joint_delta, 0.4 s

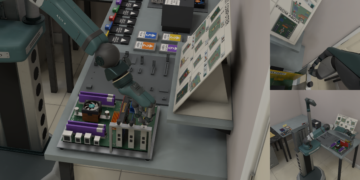R joints -64 54 66 17 0, 373 685 159, 4 8 -100, 43 90 9, 2, tips 15 35 124, 16 57 125, 6 45 64. Torso joints 624. Base. Camera 1377 802 1040, -79 -12 -60, -16 99 2

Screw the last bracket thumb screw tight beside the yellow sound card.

R501505497498499498t501511496i502491497m500500500
